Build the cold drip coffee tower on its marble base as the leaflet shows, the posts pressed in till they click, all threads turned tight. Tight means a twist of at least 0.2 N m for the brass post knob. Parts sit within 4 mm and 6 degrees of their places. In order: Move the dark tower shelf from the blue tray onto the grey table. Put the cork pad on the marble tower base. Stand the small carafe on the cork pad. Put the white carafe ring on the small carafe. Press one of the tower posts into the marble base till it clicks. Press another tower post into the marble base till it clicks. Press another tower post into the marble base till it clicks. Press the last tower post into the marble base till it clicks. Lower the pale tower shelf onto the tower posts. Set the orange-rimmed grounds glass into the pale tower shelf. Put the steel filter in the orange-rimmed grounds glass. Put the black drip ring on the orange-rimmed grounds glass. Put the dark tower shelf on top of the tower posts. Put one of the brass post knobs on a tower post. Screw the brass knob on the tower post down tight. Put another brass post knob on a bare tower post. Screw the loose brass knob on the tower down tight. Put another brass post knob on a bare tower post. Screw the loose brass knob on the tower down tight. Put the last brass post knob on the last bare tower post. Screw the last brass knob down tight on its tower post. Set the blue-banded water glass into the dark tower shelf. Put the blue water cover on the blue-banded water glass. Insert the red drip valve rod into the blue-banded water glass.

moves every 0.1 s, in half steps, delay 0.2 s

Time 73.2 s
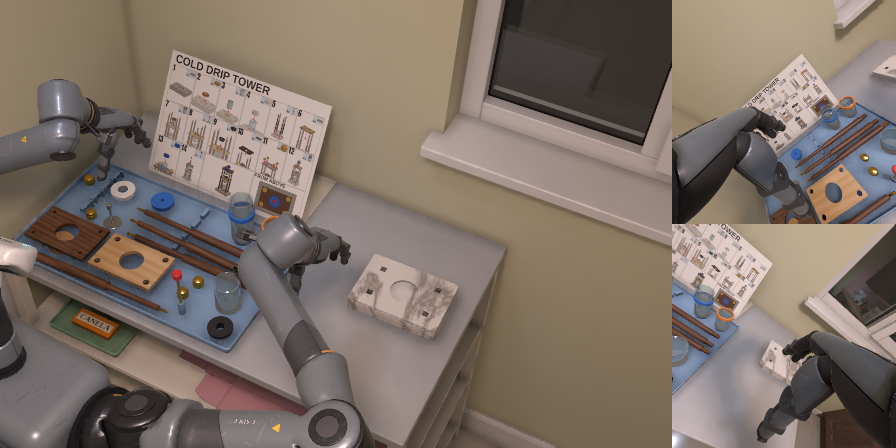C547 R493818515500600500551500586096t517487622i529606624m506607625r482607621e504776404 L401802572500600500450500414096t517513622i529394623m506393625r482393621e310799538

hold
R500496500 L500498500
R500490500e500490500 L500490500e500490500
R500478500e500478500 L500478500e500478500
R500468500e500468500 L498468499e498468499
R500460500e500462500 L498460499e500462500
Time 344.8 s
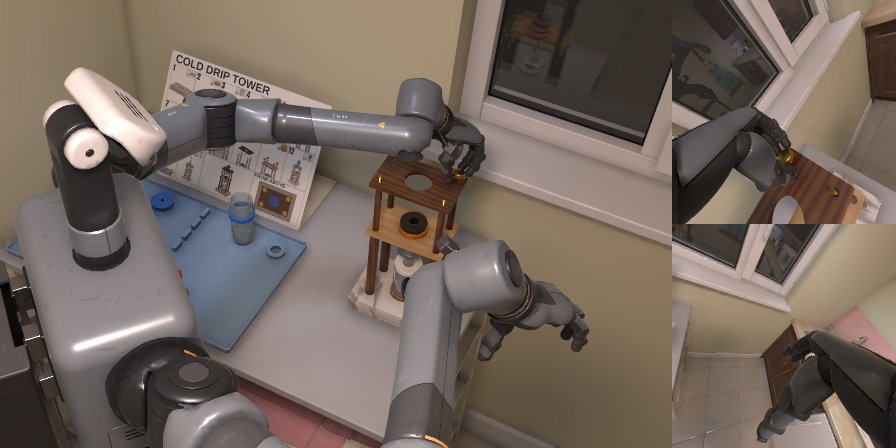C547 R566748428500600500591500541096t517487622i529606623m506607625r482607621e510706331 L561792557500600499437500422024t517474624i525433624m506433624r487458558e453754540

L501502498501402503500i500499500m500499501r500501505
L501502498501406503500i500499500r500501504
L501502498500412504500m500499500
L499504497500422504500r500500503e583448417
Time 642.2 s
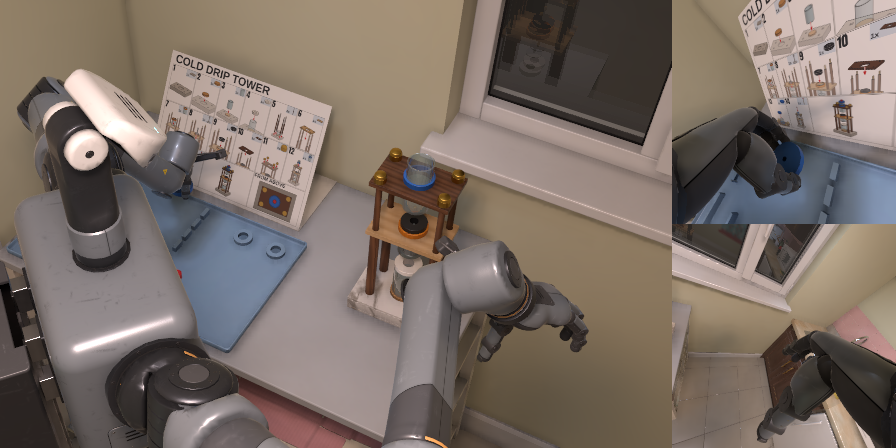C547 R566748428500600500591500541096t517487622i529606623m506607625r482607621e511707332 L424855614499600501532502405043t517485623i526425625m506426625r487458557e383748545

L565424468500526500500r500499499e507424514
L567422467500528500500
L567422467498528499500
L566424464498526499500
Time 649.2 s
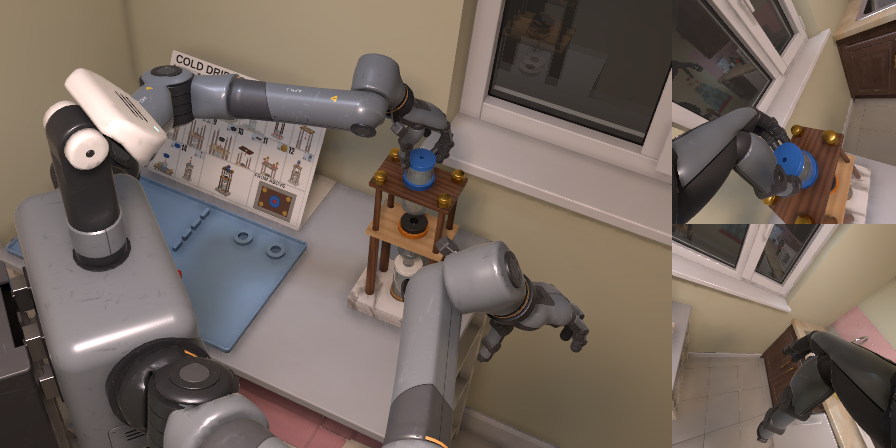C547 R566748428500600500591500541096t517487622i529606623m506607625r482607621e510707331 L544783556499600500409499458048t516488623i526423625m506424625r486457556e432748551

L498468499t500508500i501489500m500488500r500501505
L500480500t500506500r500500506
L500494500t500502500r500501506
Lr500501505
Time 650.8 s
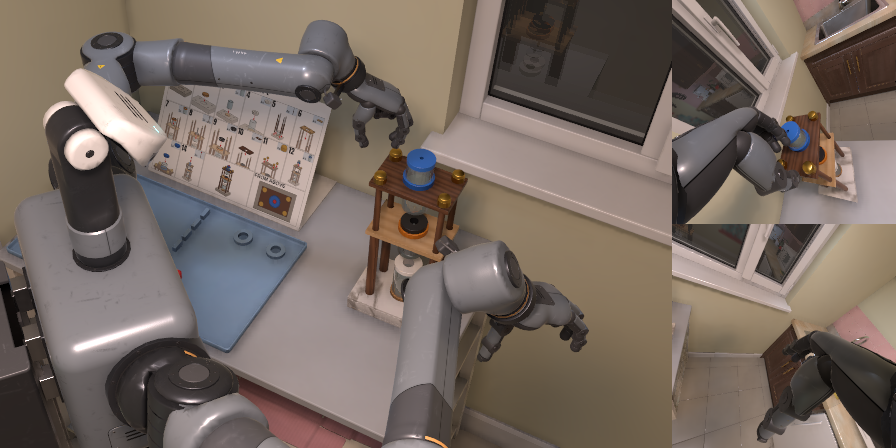C547 R566748428500600500591500541096t517487622i529606623m506607625r482607621e510707331 L518771554500600501400500492038t517481623i526427625m506426625r487459566e402730554

L425554493499536502500i500498500m500499500e448420474
L427564494499538502500m500496501e478392469
L434564492497536501500r500500501e511384468
L440558493498532499500e519420475
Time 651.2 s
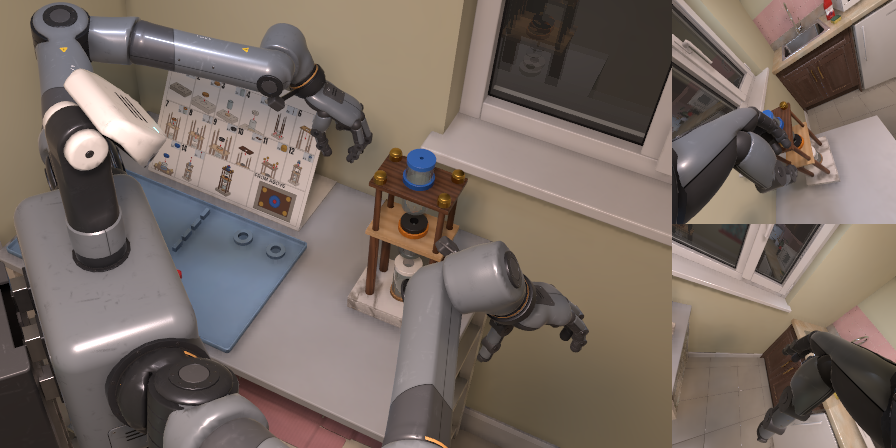C547 R566748428500600500591500541096t517487622i529606623m506607625r482607621e511707332 L501781552500600501402499519032t517477623i526428625m506428624r487460566e391710548

L439556495500530500500
L433560494499534502500
L426566496497536501500
L424568495498538499500
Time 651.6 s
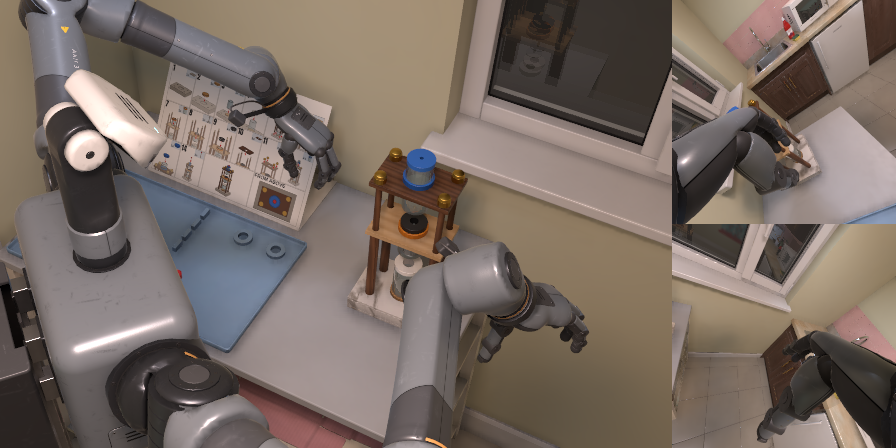C547 R566749428500600501591500541096t517487622i529606623m506607625r482607621e510707331 L486796551499600501411499546035t517479623i526427625m506427624r487460567e394700545

L429566495500538500500
L429566493500536500500
L429566493500536500500
L429566493500536500500
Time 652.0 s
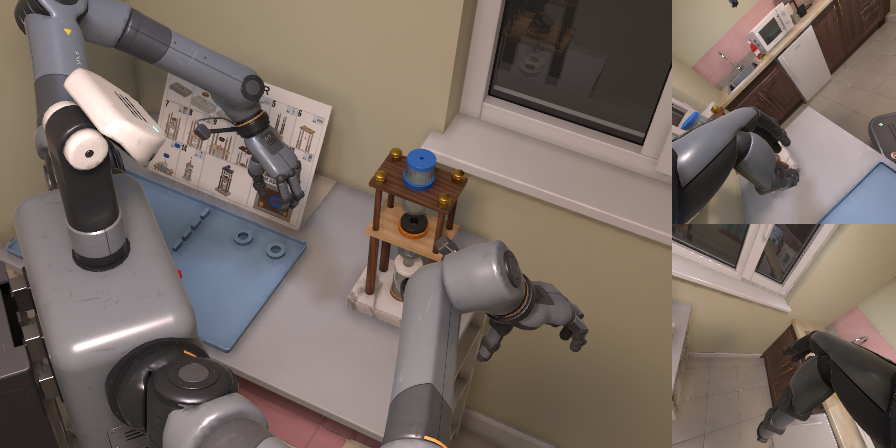C547 R566748428500600500591500541096t517487622i529606623m506607625r482607621e510707331 L471809550500600500425500566035t517479623i526427625m506427624r487460567e392705546

L429564495502536501500
L427564494502536501500
L425562493500536500500
L425558493500536500500
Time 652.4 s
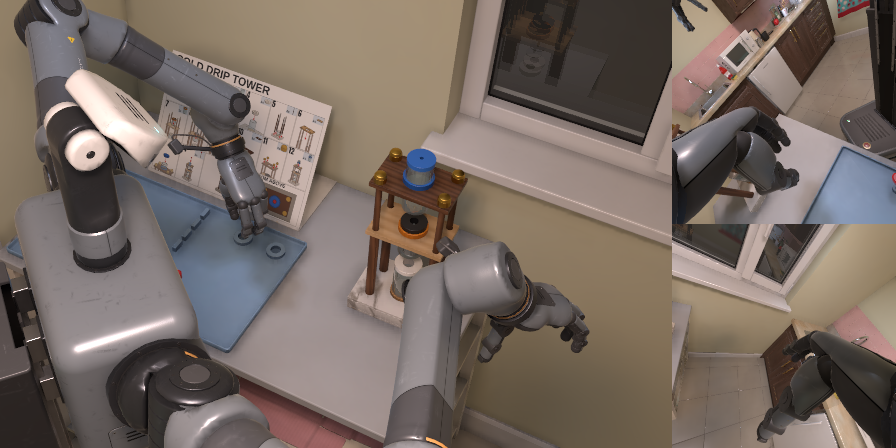C547 R566748428500600500591500541096t517487622i529606623m506607625r482607621e510707331 L453825548500600501449499586035t517479623i526427625m506427624r487460567e390712548

L423558492500536500500
L423558492502536501500
L429554493502534501500
L439546495499528502500
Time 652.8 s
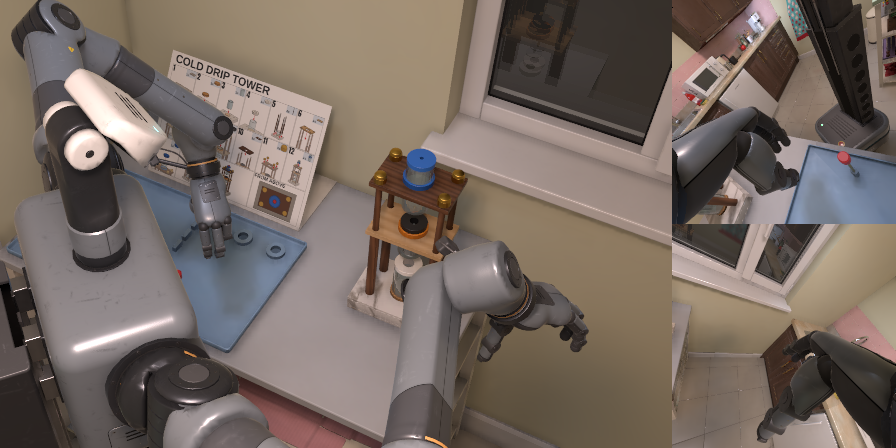C547 R566748428500600500591500541096t517487622i529606623m506607625r482607621e510707331 L439837547500600500471500596035t517479623i526427625m506427624r487460567e387720548

L456534497499520502500
L470522499502514501500
L486510498502508501500
hold
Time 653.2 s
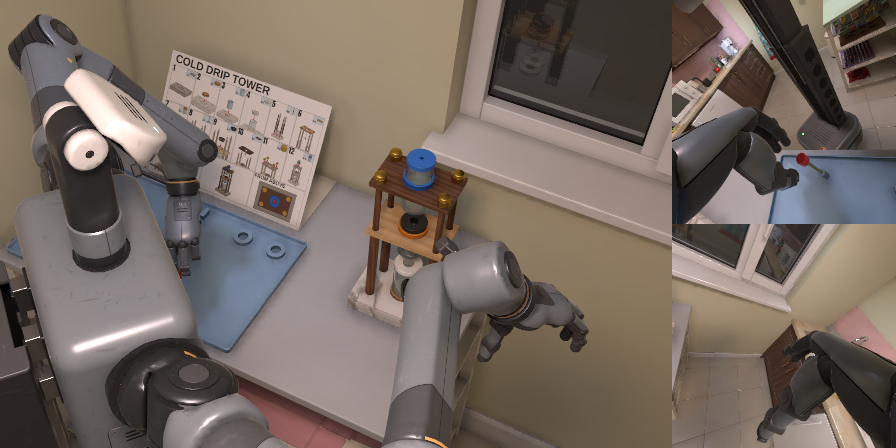C547 R566748428500600500591500541096t517487622i529606623m506607625r482607621e510707331 L426846546500600500491500600035t517479623i526427625m506427624r487460567e385725548

L501500498
L500500500
hold
L500506500
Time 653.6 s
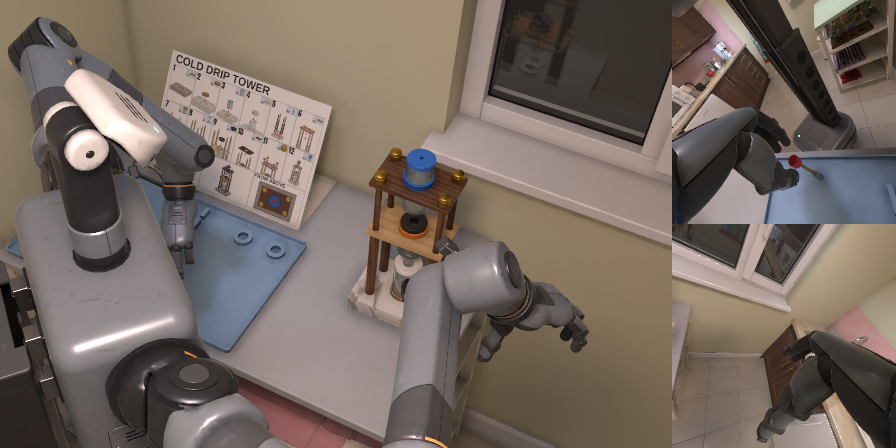C547 R566748428500600500591500541096t517487622i529606623m506607625r482607621e510707331 L425847545499600501493499600035t517479623i526427625m506427624r487460567e385725548

L502516496501498498500
L502524494
L499526497e491530496
L500522500
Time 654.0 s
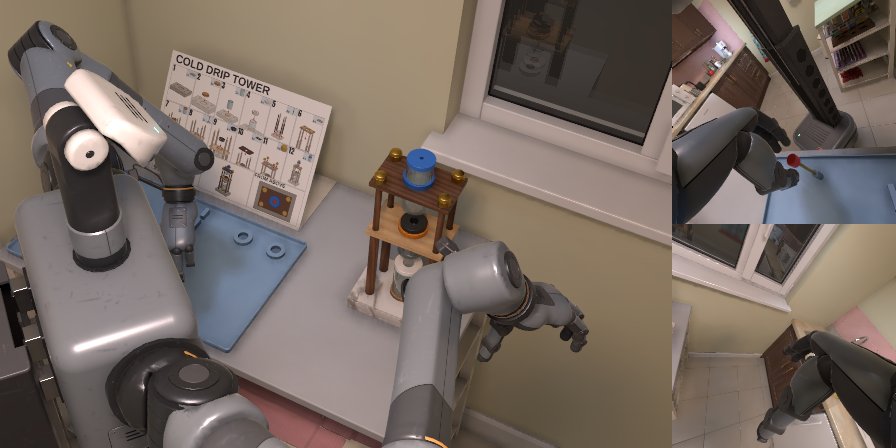C547 R566748428500600500591500541096t517487622i529606623m506607625r482607621e510707331 L426850545500600501492499600035t517479623i526427625m506427624r487460567e384728548

L500516500
L500508500
L500504500
hold
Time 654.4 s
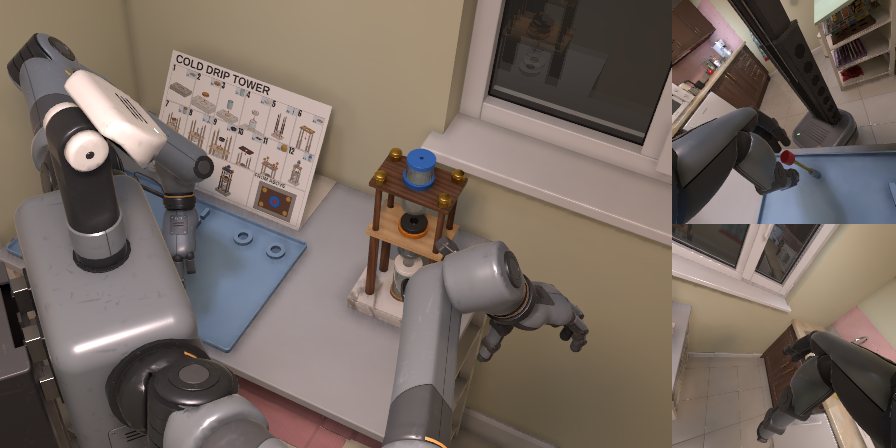C547 R566748428500600500591500541096t517487622i529606623m506607625r482607621e510707331 L426853545500600501492499600035t517479623i526427625m506427624r487460567e383733548

hold
Lt500499500
Lt500495500i500505500m500505500
hold
Lt500495500m500505500
Lt500496500i500505500m500505500
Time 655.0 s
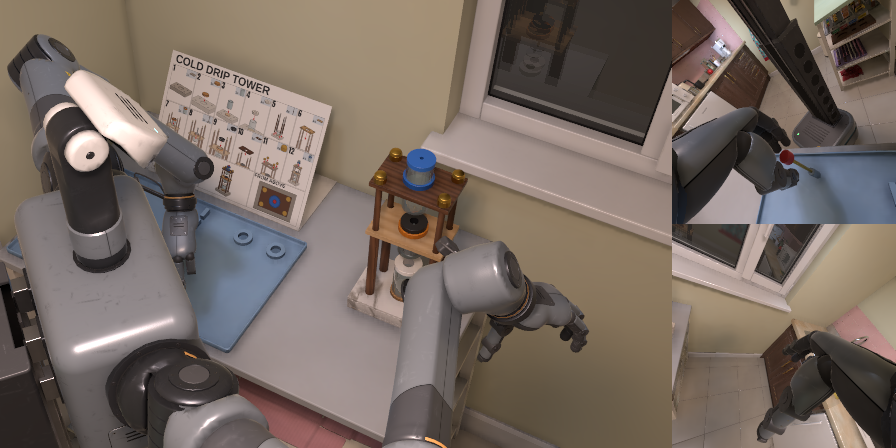C547 R566748428500600500591500541096t517487622i529606623m506607625r482607621e510707331 L426854545500600501492499600031t517477623i526429625m506429625r487460567e383733548

Lt500496500i500505500m500505500
Li500505500m500505500
Lt500497500i500505500m500505500
Lt500496500i500505500m500505500
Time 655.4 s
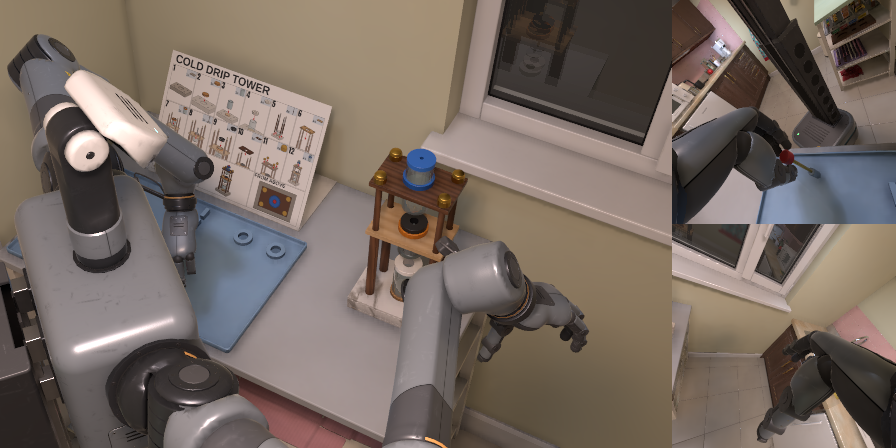C547 R566748428500600500591500541096t517487622i529606623m506607625r482607621e510707331 L426854545500600501492499600018t517471624i525436625m506436625r487460567e383733548

Lt500496500i500505500m500505500
Lt500501500i500500499m500505500
Lt500496499i500502499m500501499
Lt501490497i500504498m500502498r500500498
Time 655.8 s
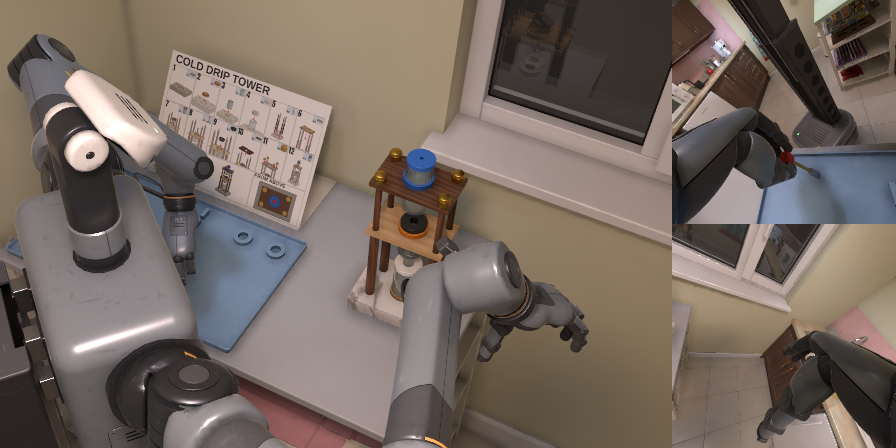C547 R566748428500600500591500541096t517487622i529606623m506607625r482607621e510707331 L426854545500600501492499600014t517470624i525439625m506440625r487460567e383733548

Lt501488497i500505499m500502498r500500497
Lt501490497
L500496500m500504499r500500497
L500492500r500500497
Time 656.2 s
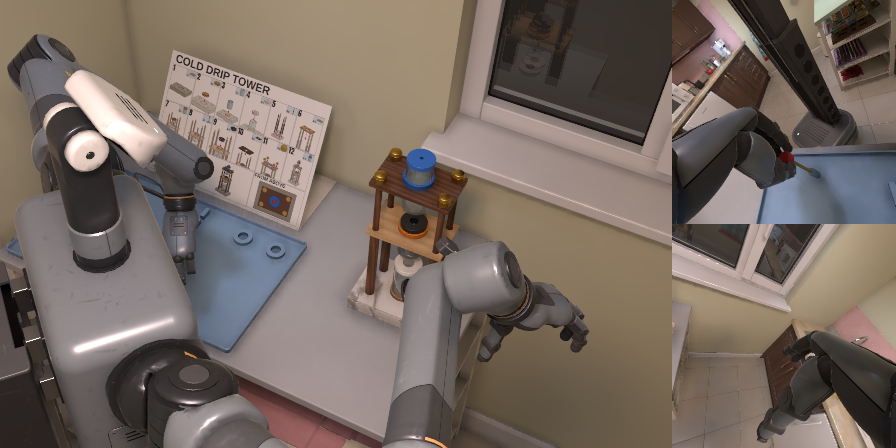C547 R566748428500600500591500541096t517487622i529606623m506607625r482607621e510707331 L426854545500600501492499600012t517469623i525439624m506440624r487460565e383733548

L500484500i500506498m500504498
L499476497r500500497
L503464499m500504498
L508454501500498500500r500500497
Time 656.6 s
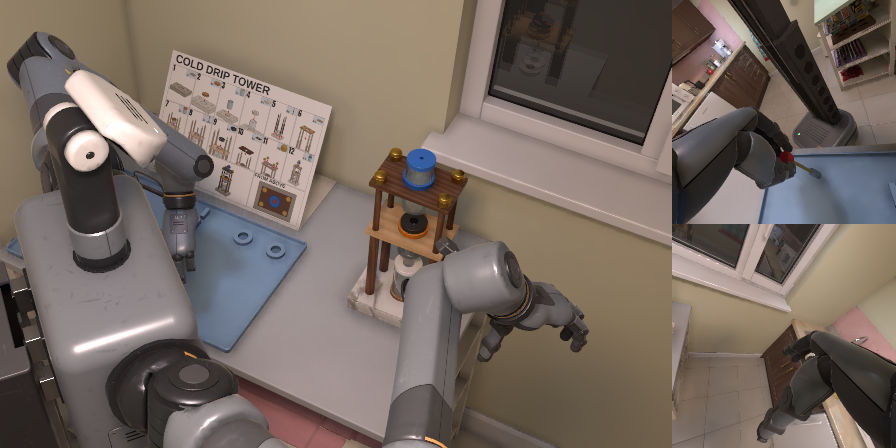C547 R566748428500600500591500541096t517487622i529606623m506607625r482607621e510707331 L426850545500600501492499600012t517469623i525439624m506441624r487460561e384729548

L521442502500496500500t501490498r500499498
L532434502499496502500r500499498
L544426503499494502500
L554420505500492500500t502488496i499506498m500505498r500499499
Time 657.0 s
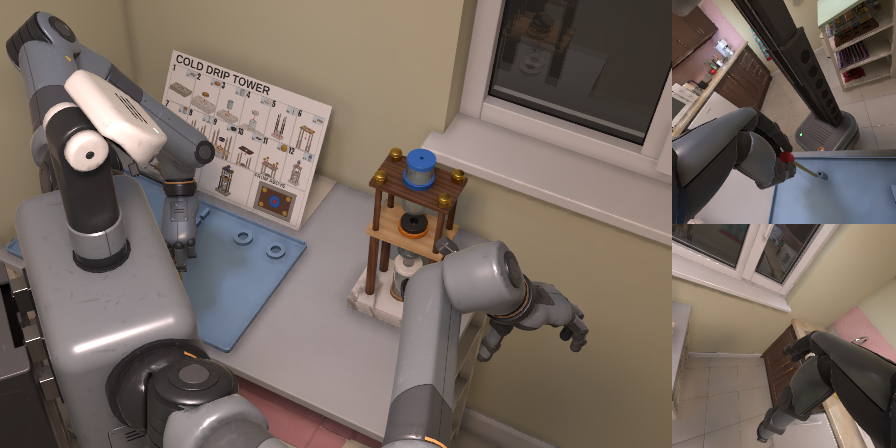C547 R566748428500600500591500541096t517487622i529606623m506607625r482607621e510707332 L429840545500600501490499599012t517469623i525440624m506441624r487459558e387718548

L559418505500492500500t502487496i499507498
L561416505498492499500r500499499
L562416506498490499500r500499499
L562416508500490500500t501488497
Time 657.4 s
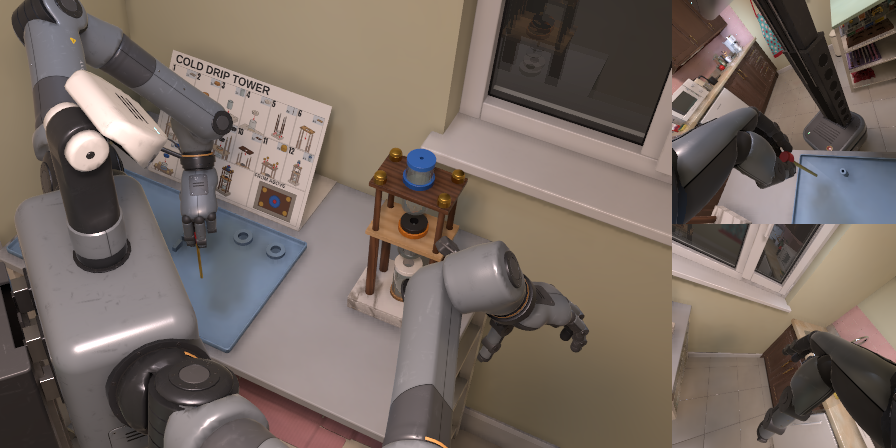C547 R566748428500600500591500541096t517487622i529606623m506607625r482607621e510707331 L441822546500600502484498599011t517468623i525439624m506440624r487458557e392705546

L562418508499490502500
L564418507499492502500
L564420507500492500500
L566420508500492500500
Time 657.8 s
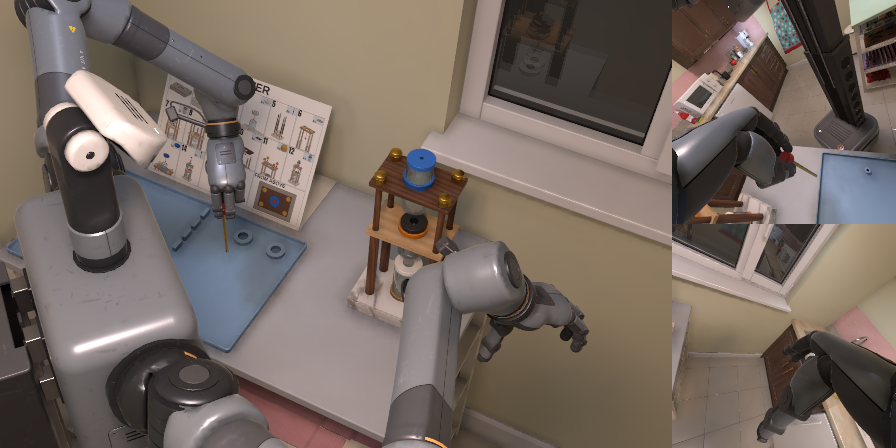C547 R566748428500600500591500541096t517487622i529606623m506607625r482607621e510707331 L455804547499600502477498597011t517468623i525439624m506440624r486457556e394697543

L566420508498490499500
L566420508500490500500
L569420506500492500500
L568420508501492498500
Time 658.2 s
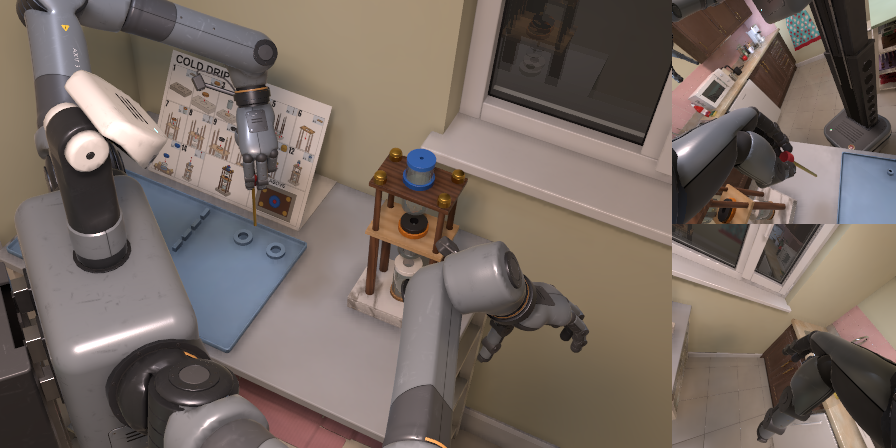C547 R566748428500600500591500541096t517487622i529606623m506607625r482607621e510707331 L470786549499600501470499595011t516468623i525439624m506440624r486457556e393700545

L567422510501490498500
L569422506500490500500
L571420505500490500500
L571420505502490501500
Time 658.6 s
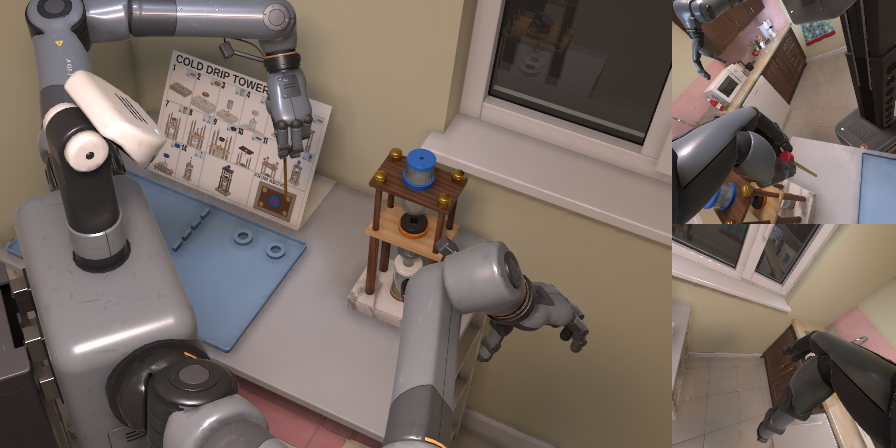C547 R566748428500600500591500541096t517487622i529606623m506607625r482607621e510707331 L484768550500600501463499593011t516468623i525439624m506440624r486457556e396721552

L572420503502492501500
L570420503501492498500
L569426505501490498500
L571436507501490498500
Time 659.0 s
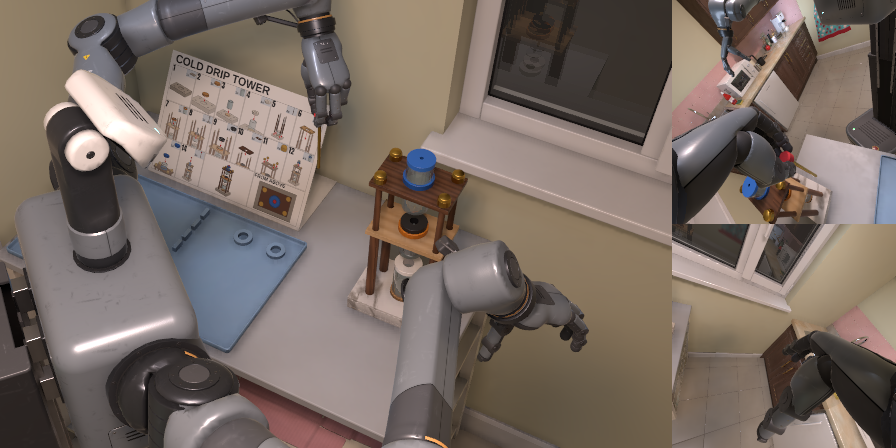C547 R566748428500600500591500541096t517487622i529606623m506607625r482607621e510707331 L502749552499600501456499590011t516468623i525439624m506440624r486457556e414728555

L577456508501492498500
L584482506502492501500
L590506507502490501500
L594526508501490498500e576498477
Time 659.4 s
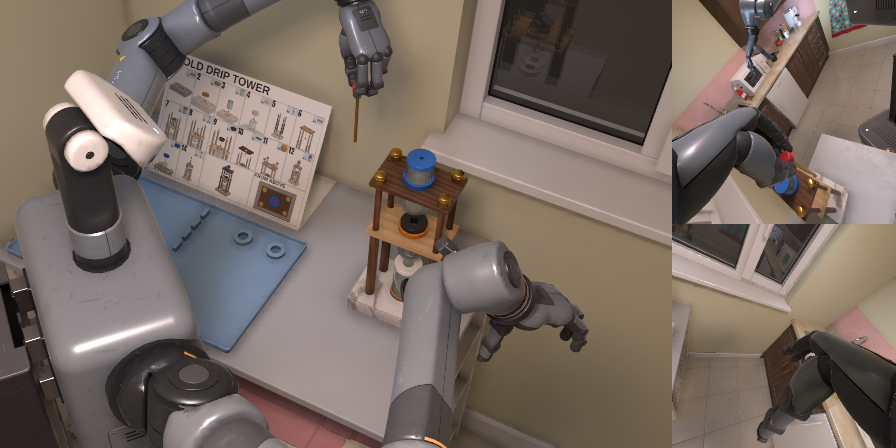C547 R566748428500600500591500541096t517487622i529606623m506607625r482607621e510707331 L519739553499600501450498587011t516468623i525439624m506440624r486457556e435727553

L588534508502492496500e566498475
L574534509502492496500
L553526507
L535518504501496498500
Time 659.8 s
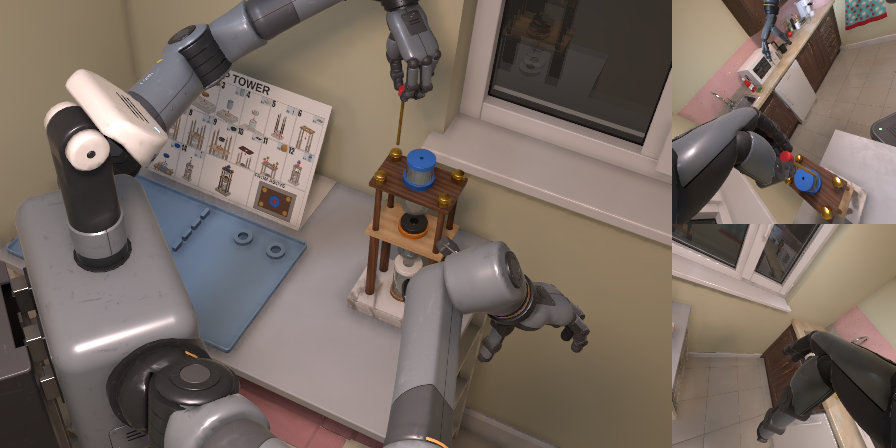C547 R566749428500600500591500541096t517487622i529606623m506607625r482607621e510707331 L538745555499600501444498583011t516468623i525439624m506440624r486457556e451727547

L518510503
L506504502
hold
hold
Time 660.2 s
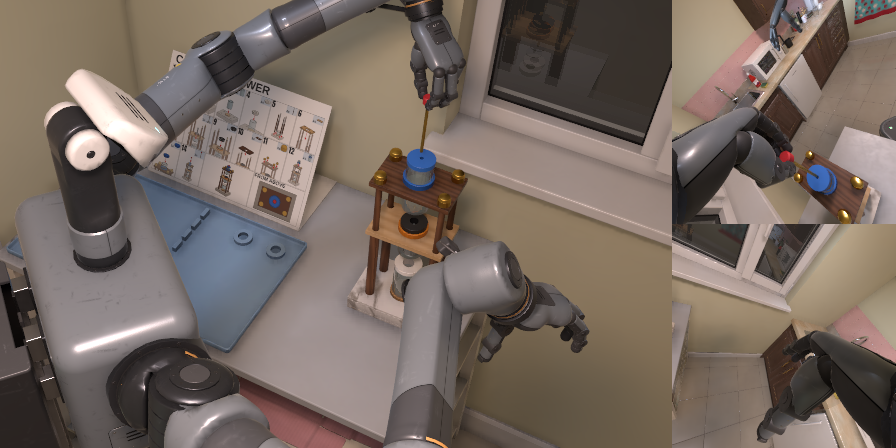C547 R566749428500600500591500541096t517487622i529606623m506607625r482607621e510707331 L543747556499600501443498582011t516468623i525439624m506440624r486457556e456726545

L499502502
L501508503498500499500
L500514504496498500500
L500510504496498500500t503488496i499508497
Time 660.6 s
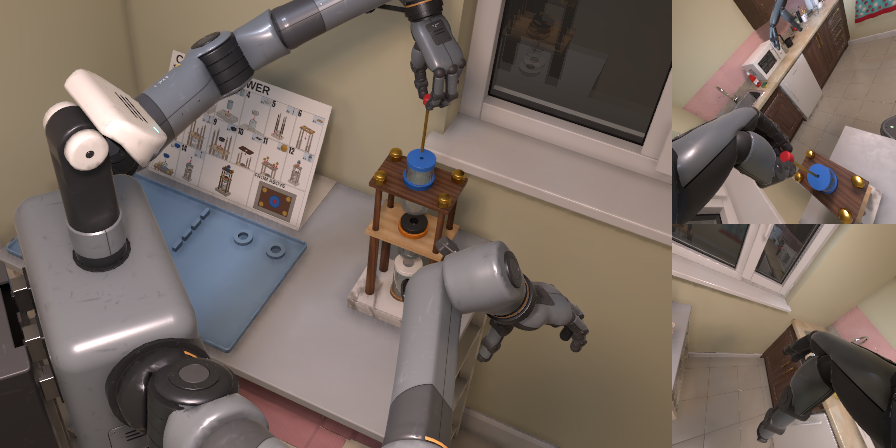C547 R566748428500600500591500541096t517487622i529606623m506607625r482607621e510707331 L543748556499600501443499582011t516468623i525439624m506440624r486457556e455727545

hold
hold
hold
hold
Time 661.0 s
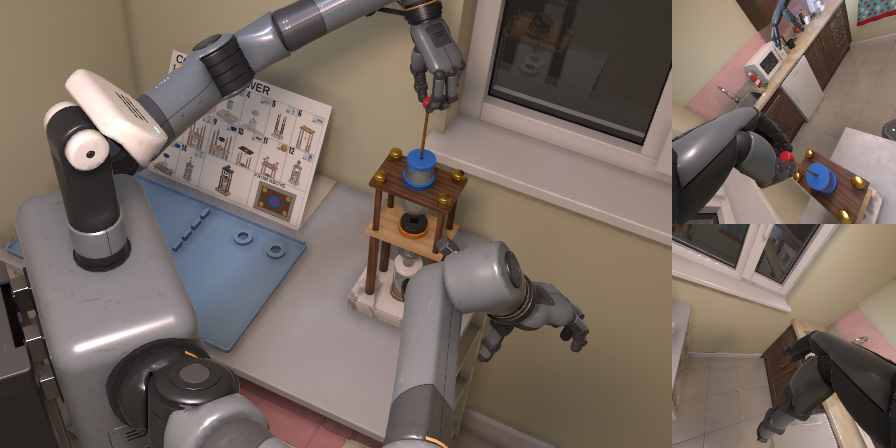C547 R566748428500600500591500541096t517487622i529606623m506607625r482607621e510707331 L543750557499600499442501582011t517468623i525440624m506441624r486457556e456727545

hold
L501500498
L501502498
L501504498
L501508498
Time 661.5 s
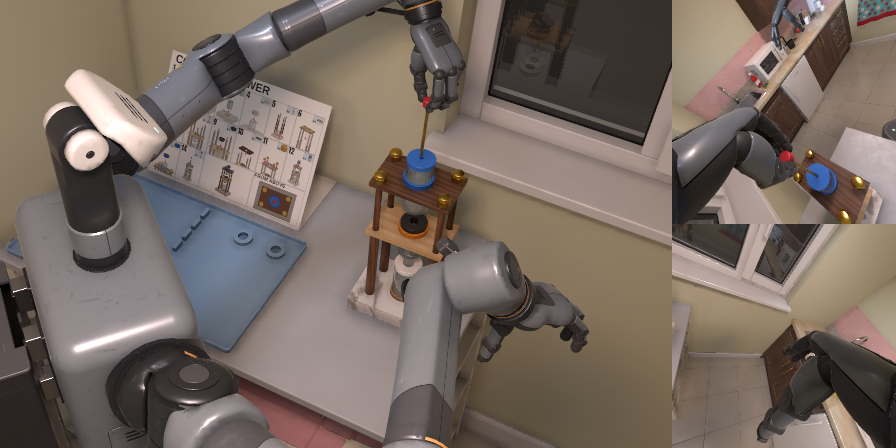C547 R566748428500600500591500541096t517487622i529606623m506607625r482607621e510707331 L543750556499600499442501582011t518468623i525440624m506441624r486457556e456728545

L501510498
L500512500t501488497m500504499
hold
L498504499
